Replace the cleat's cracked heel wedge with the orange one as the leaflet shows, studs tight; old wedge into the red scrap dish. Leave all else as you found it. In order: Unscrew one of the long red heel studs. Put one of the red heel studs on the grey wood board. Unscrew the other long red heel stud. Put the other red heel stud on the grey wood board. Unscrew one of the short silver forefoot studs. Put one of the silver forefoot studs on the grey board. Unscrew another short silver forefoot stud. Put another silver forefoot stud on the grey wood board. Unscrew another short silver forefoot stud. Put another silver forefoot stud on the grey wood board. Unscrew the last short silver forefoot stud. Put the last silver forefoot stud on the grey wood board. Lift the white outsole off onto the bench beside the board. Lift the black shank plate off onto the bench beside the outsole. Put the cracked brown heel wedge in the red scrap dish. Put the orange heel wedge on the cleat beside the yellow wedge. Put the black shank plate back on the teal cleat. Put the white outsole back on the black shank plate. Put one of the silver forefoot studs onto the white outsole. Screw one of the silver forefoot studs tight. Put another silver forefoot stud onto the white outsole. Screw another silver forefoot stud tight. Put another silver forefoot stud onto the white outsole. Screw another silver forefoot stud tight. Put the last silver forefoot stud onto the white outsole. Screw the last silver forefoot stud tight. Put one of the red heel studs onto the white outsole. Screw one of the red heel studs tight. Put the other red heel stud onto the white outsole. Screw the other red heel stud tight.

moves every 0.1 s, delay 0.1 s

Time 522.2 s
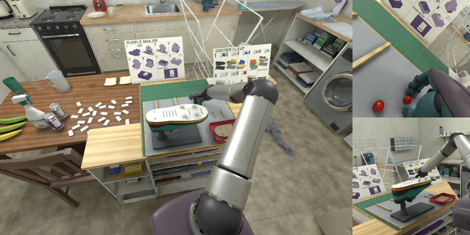C549 R539685440500600500474500596021t515529624i524565625m506564625r490540567l478539559e567580346

Ri500494500m500495500
Rt500504500i500493499m500495500
Rt500506500i499493500m500495500
Rt500502500i499498500m500495500
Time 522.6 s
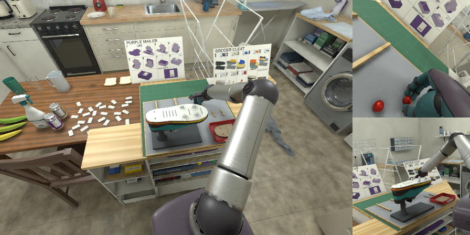C549 R539684440500600500474500596013t515531625i524560626m506558625r490540567l478539559e567579346

Rt500503499i499497499m500499499r500500499
Rt501508497i499496498m500498498r500500498
Rt501512496i499493497m499496497r500500497l501500497
Rt501514496r500500497
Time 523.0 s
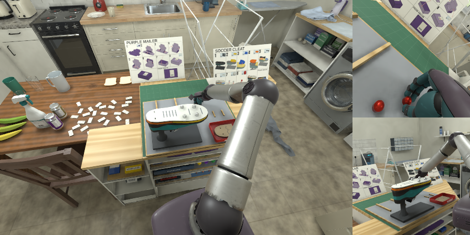C549 R539684440500600500474500596011t515532625i524559626m507556625r490540565l478539559e567579346

Rm500495498r500500497
Rt501511497i498492498r500500497l501500498
Rt502511497r500500497l501500498
hold
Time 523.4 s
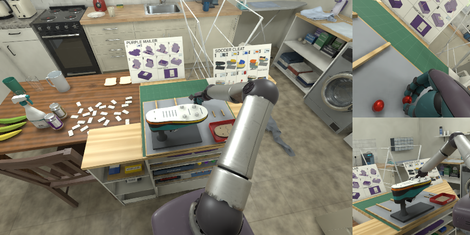C549 R540684440500600500474500596009t515534624i525560626m506555625r490540562l479539556e567580346

Rr500500497l500500498
hold
Rr500501497l500500498
R499499499
R499493499
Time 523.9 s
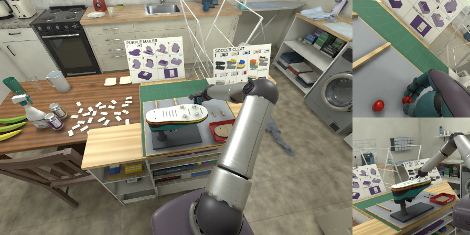C549 R539684440500600500474500596009t515533624i524559626m506555625r490540559l479540553e567579346

R499484499m499497499r500501499l500501499
R500468499500497500500t501508498i499493497m500499499
R500453499500494500500r499501499
R500437499500489500500r499501499l500501499
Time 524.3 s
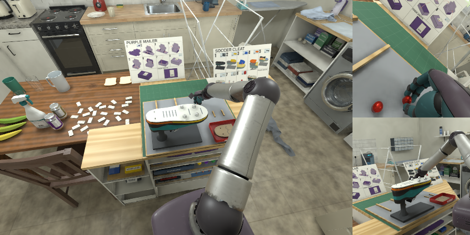C549 R539680440500600500473500596009t515533624i524560626m506555625r490541557l479540552e568577344

R500425499500485500500r499502499e526489477
R499416498500481500500e526492478
R498413496500477500500t502510497i498493498m499497499e521494481
R491415488500469500500t502511497i498492498
